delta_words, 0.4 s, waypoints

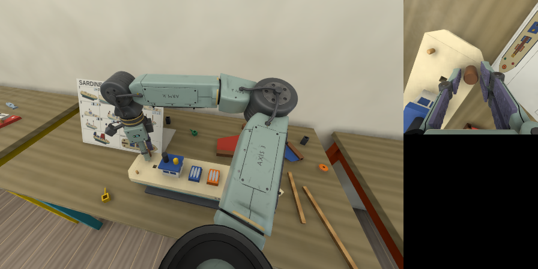R -203 416 338, 0 100 -1, -30 1 95, 34. Base. Head 12 44. Camera 1334, 0 70 72, 100 0 0

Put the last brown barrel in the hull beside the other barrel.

R right 6 up 33 away 4 cw 1 B500500500
